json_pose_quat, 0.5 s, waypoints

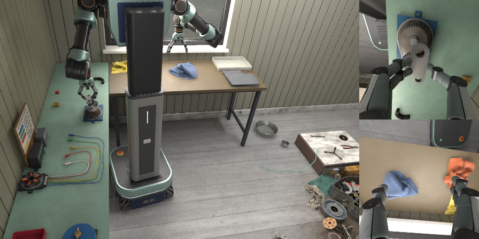R 351 -379 271, 0 0 -100, 0 100 0, 126, tips 0 -75 146, 12 74 147, -12 74 147. L 144 291 113, 0 1 -100, 8 100 1, 27, tips 0 23 145, 12 -22 146, -12 -21 146. Base. Camera -1403 370 1123, 72 -34 -61, -37 -93 8
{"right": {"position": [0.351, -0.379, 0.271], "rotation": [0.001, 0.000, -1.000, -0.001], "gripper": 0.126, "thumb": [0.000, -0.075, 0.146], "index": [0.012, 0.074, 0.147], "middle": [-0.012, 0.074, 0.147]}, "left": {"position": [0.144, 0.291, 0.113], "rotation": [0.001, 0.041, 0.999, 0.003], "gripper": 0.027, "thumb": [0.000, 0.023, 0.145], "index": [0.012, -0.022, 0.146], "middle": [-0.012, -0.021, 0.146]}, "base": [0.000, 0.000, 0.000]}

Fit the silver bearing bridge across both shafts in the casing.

{"left": {"position": [0.122, 0.276, 0.109], "rotation": [-0.001, 0.088, 0.996, 0.001], "gripper": 0.012, "thumb": [0.000, 0.014, 0.142], "index": [0.012, -0.014, 0.144], "middle": [-0.012, -0.014, 0.144]}}
